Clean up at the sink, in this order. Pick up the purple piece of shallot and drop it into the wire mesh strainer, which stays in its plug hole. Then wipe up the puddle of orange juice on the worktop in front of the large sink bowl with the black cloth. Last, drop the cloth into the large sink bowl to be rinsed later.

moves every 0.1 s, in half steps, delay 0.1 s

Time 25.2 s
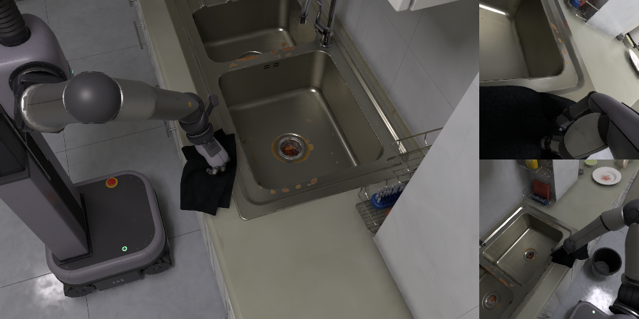C557 R490752398486598514570519431004t513524605i517540605m507541605r489538602e442651370

R527522397t504535484
R524522397
R518524400
R501522422
R482522459
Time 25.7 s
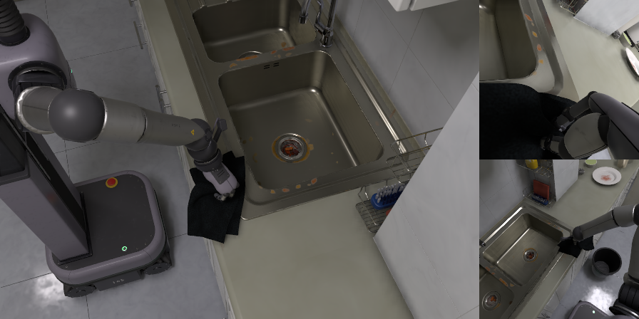C557 R495752381487598514570519432004t513523605i517540605m506540605r490537602e437652363

R466516503
R459512544
R459506575
R462500595
R465496603
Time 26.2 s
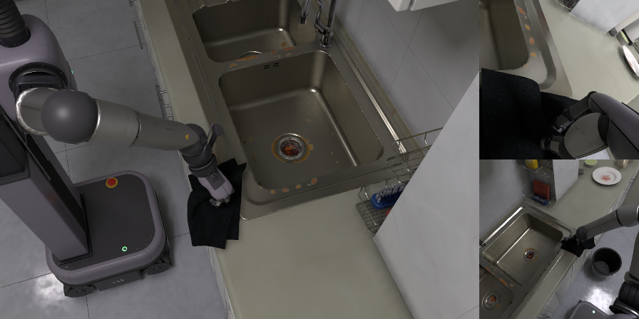C557 R490752384487598513570519431004t513524605i517540605m507541605r489538602e436649366

R466494605
R465494603
R466492602
R468494581
R467496544
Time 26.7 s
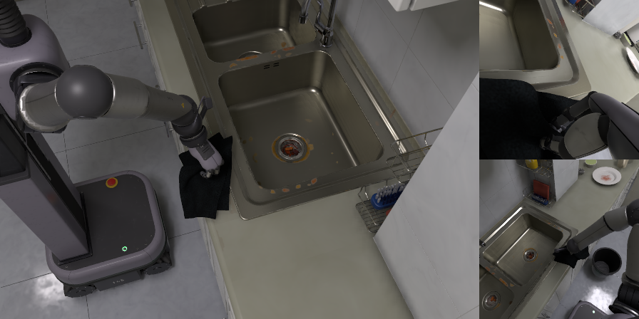C557 R484751401486598513570519431004t513524605i517540605m507541605r489538602e440647375

R476502496
R494504452
R511508424
R523510409
R528510404
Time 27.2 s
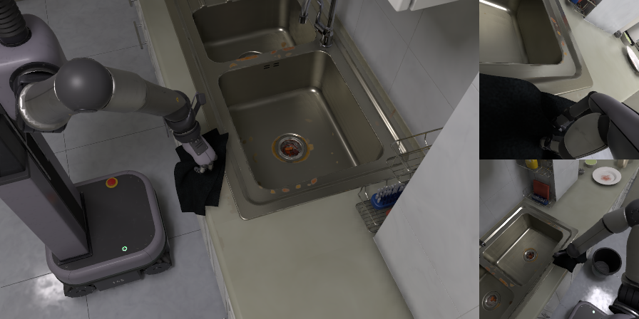C557 R482752399486598514570519431004t513524605i517540605m507541605r489538602e438646373

R528510401
R528514401
R528518401
R532520419
R538520450
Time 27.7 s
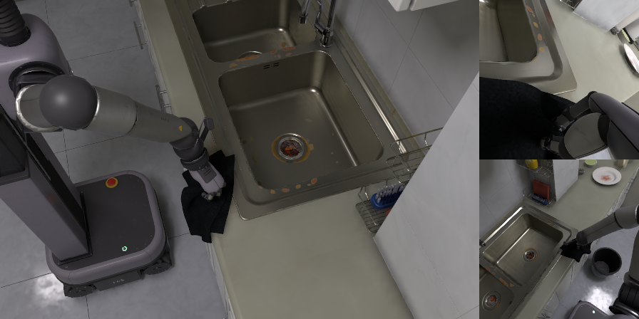C557 R487752381487598514570519431004t513523605i517540605m507540605r489538602e434648366

R531518494
R514516540
R496510572
R482506595
R472500605
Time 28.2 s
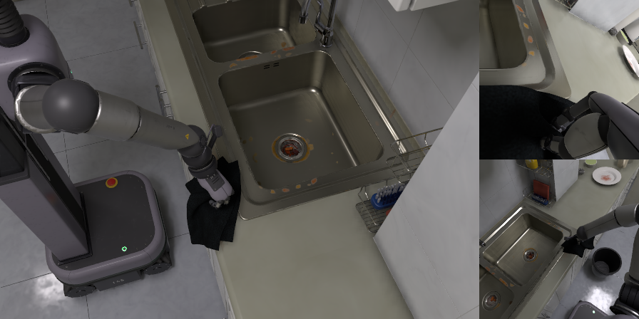C557 R491752382487598513570519431004t513523605i517540605m506540605r489538602e438647370

R466496608
R465494606
R465492606
R465492603
R463492599
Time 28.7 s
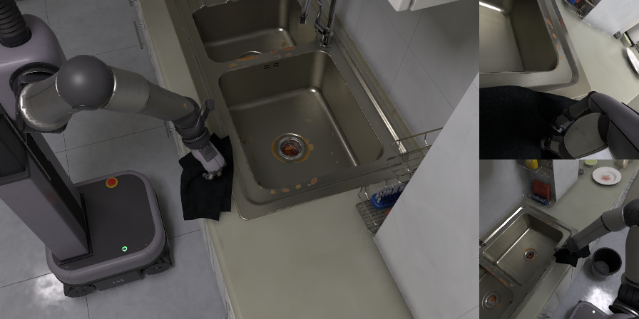C557 R485751402486598513570519431004t513524605i517540605m507541605r489538602e441644381

R460496593
R456502589
R463504574
R475504548
hold
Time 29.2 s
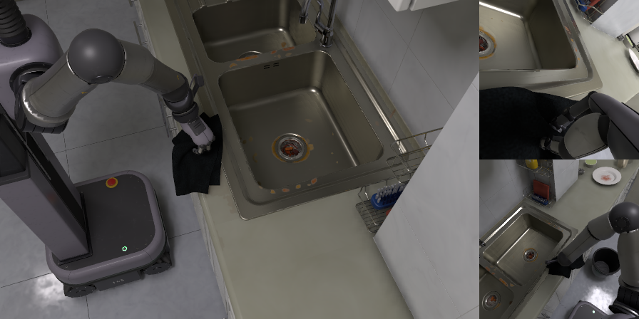C557 R478751419486598513570519431004t513524605i517540605m507541605r489538602e444643392

hold
hold
hold
hold
hold
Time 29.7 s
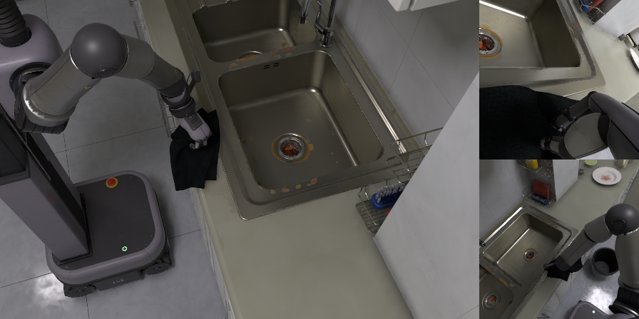C557 R477751421486598513570519431004t513524605i517540605m507541605r489538602e444643393

hold
R504468507500496497500
R508434514499490496500
R517396523496484493500e442464468
R524374527494480492500e436464462
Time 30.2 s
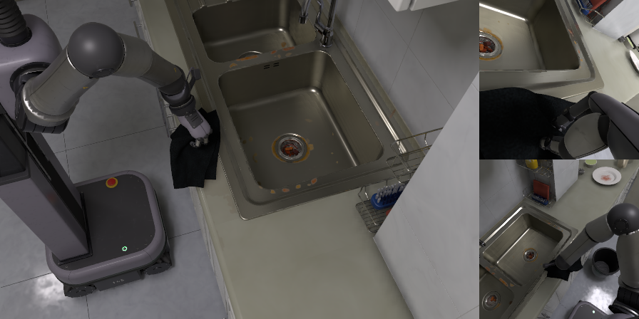C557 R478746422487598513572518433004t513524605i517540605m507541605r489538602e439640391

R544370533494476492500e448474468
R566378535494476492500e469484480
R595404538494476492500e501500501
R617432538496478490500e530514518
R634458538496478490500e552528532
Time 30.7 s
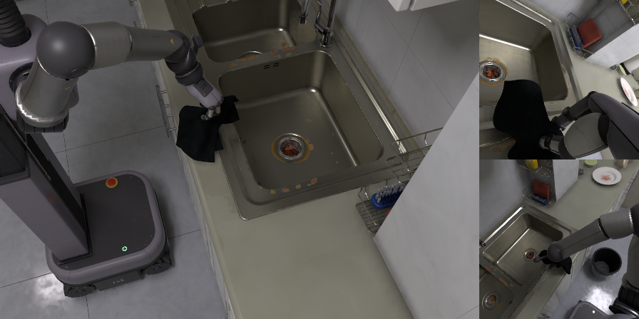C557 R489724428491599508582512444004t514524605i517541605m507541605r489538602e435637388

R643476538496480490500e565538540
R646490538496480490500e572548547
R644506537496480490500e576558551
R636534534494478489500e576566554
R623562532494478489500e575576555
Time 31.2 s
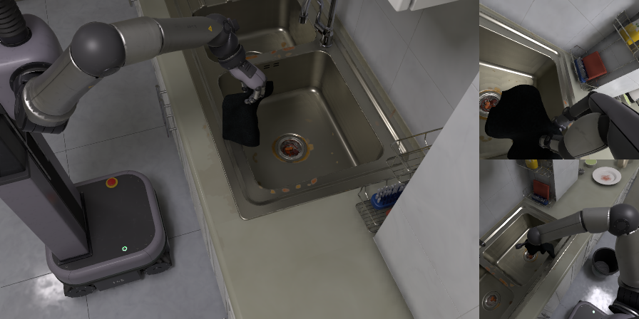C557 R517720435496600504589506456004t514524605i517541605m507541605r489538602e448646396

R600596527494478489500e568580551
R576620523496480490500e561582549
R554636517496480490500e552582547
R538642516496482490500e545582545
R527630513497484492500
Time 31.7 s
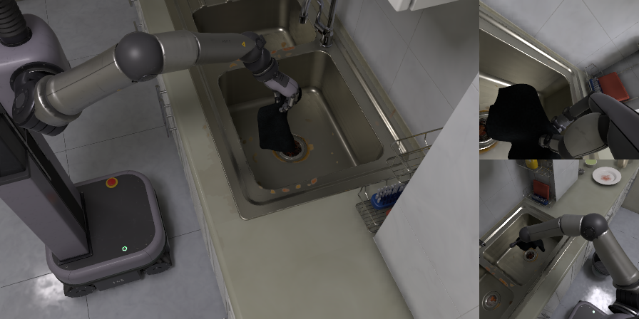C557 R535740439501600500595499468004t515525605i517541605m507541605r489538602e460662406

R518608510499488493500
R510572507
R504538504
hold
hold
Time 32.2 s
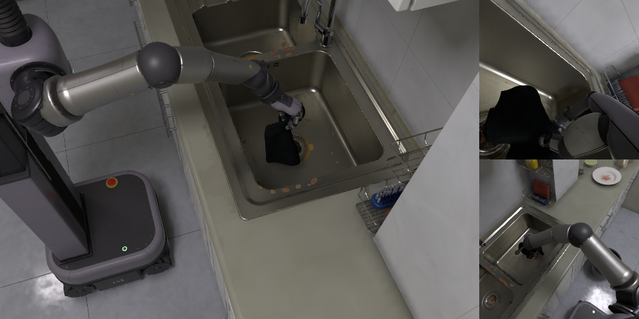C557 R539756440504600499597496474004t515525605i517542605m507541606r489538602e463670410

hold
hold
hold
hold
hold
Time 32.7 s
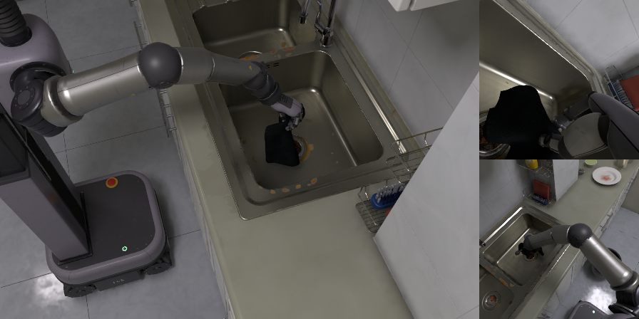C557 R539757440505600499597495474004t515525605i517542605m507541606r489538602e464670411

hold
hold
hold
hold
hold
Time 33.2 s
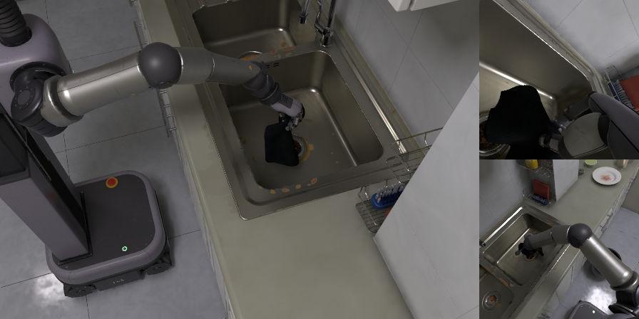C557 R539757440505600499597495474004t515525605i517542605m507541606r489538602e464670411

hold
hold
hold
hold
hold
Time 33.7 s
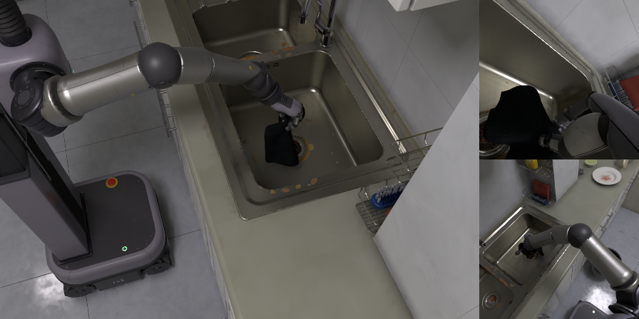C557 R539757440505600499597495474004t515525605i517542605m507541606r489538602e464670411

hold
hold
hold
hold
hold
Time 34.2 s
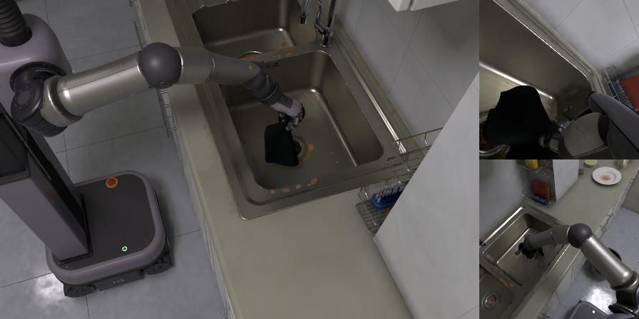C557 R539757440505600499597495474004t515525605i517542605m507541606r489538602e464670410

hold
hold
hold
hold
hold
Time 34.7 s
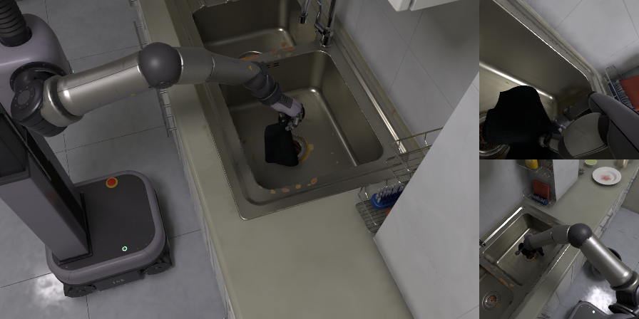C557 R539757440505600499597495474004t515525605i517542605m507541606r489538602e464670411

hold
hold
R499496501t501533485i498482491r500501500
R499494501t499517496i500498500m497502500r499510503
R499492501t497486502i501528503m497524503r497533504
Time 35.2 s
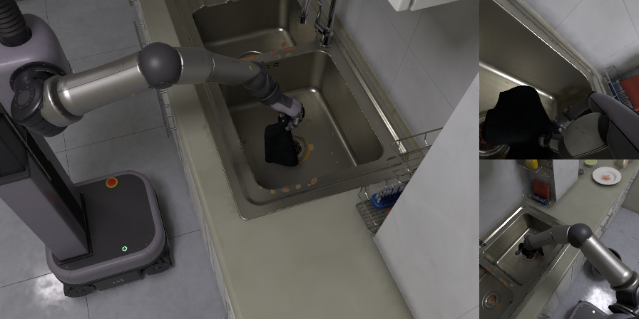C557 R539757440505600499597495474004t515525605i518542605m507541606r489538602e464670411

R497490500t497469499i500541500m498544500r499547500
Rt498464497i499546496m498545497r501540498
R497492500t499472496i499530495m499528497
R499492501t500487497i500515496m499512497r502510497
R499488501t500496499
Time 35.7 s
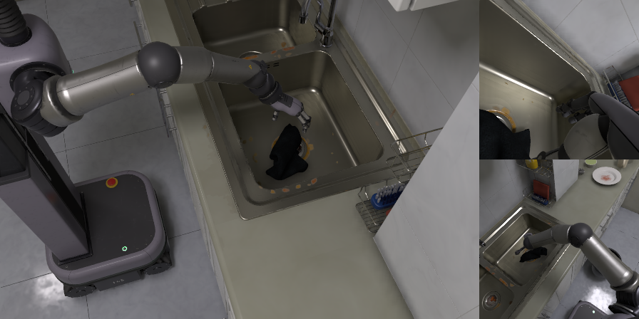C557 R539756440505600499597495474081t513491604i517586605m503589605r489587604e463670410

R494474500i500502499m500501500
R490454499
R484430499
R476412496e475444469
R466404492
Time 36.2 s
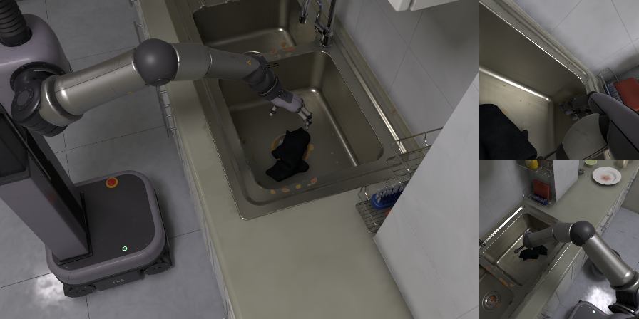C557 R538749440505600499597495474081t513489603i517586605m503590605r490590602e461663408

R452404486
R439410482
R429418480
R432432480
R442444484
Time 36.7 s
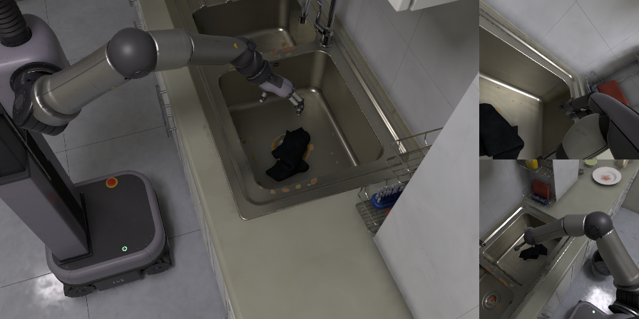C557 R528732437505600499597495475081t513489603i517586605m503590605r490590602e452649400

R462464490
R479480496
hold
hold
hold
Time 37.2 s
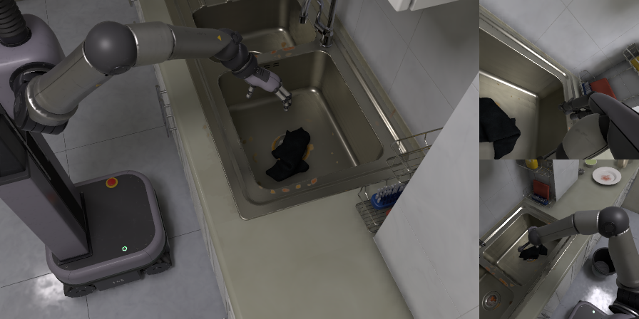C557 R522726435505600499597495474081t513489603i517586605m503590605r490590602e448646397

hold
hold
hold
hold
hold
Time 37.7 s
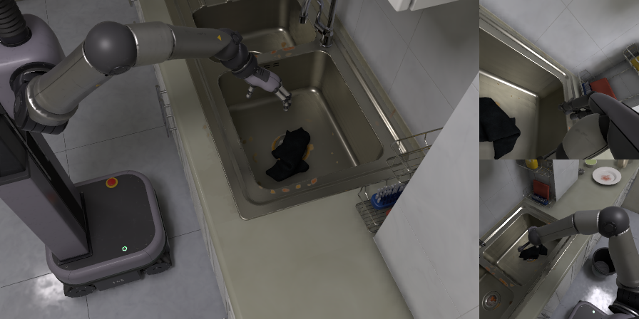C557 R522726435505600499597495474081t513489603i517586605m503590605r490590602e448646397

hold
hold
hold
hold
hold
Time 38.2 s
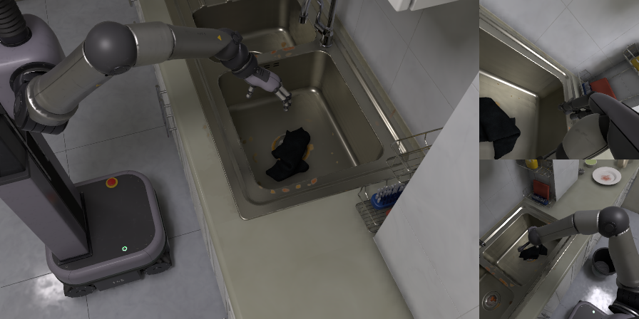C557 R522726435505600499597495474081t513489603i517586605m503590605r490590602e448646397

hold
hold
hold
hold
hold
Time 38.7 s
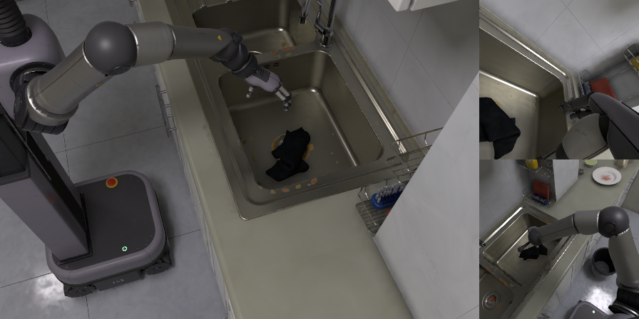C557 R522726435505600499597495474081t513489603i517586605m503590605r490590602e448646397

done
